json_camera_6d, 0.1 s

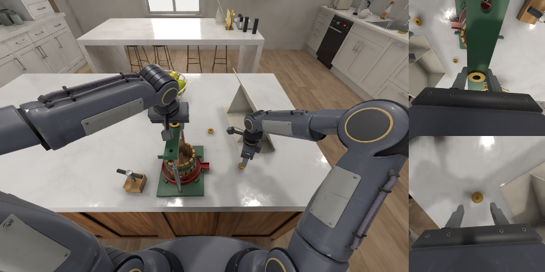R 183 102 732, 0 68 73, 33 -69 65, 58. L -102 -36 565, -1 33 94, -100 1 -2, 40. Base. Head 0 47. Camera 682, 0 -68 -73
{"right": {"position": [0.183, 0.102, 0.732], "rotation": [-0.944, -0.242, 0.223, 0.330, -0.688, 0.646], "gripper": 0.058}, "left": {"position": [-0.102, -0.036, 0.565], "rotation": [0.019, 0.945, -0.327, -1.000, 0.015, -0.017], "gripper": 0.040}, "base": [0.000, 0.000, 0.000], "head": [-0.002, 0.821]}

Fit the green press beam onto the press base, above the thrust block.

{"right": {"position": [0.180, 0.105, 0.740], "rotation": [-0.948, -0.236, 0.213, 0.318, -0.695, 0.645], "gripper": 0.058}, "left": {"position": [-0.102, -0.031, 0.570], "rotation": [0.019, 0.947, -0.320, -1.000, 0.015, -0.017], "gripper": 0.001}, "base": [0.000, 0.000, 0.000], "head": [-0.001, 0.821]}
